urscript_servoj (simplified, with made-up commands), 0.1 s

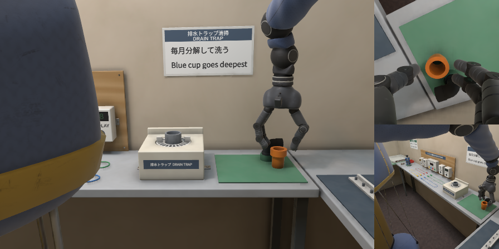R joints 96 4 -127 67 -58 19 53, 908 34 80, 0 0 -100, -24 97 0, 63, tips 0 -43 177, 15 42 178, -15 42 178. Torso joints 842. Base. Camera 37 -368 373, 72 65 -24, 67 -75 -2
servoj([1.6830, 0.0657, -2.2117, 1.1767, -1.0143, 0.3279, 0.9241])
rq_move(150)
set_thumb([0.000, -0.043, 0.177])
set_index([0.015, 0.042, 0.178])
set_middle([-0.015, 0.042, 0.178])
set_torso([0.842])
set_base([0.000, 0.000, 0.0000])

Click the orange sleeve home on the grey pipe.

servoj([1.6647, 0.0625, -2.2139, 1.1648, -1.0050, 0.3152, 0.9199])
rq_move(149)
set_thumb([0.000, -0.044, 0.177])
set_middle([-0.015, 0.043, 0.178])
set_base([0.000, 0.000, -0.0002])
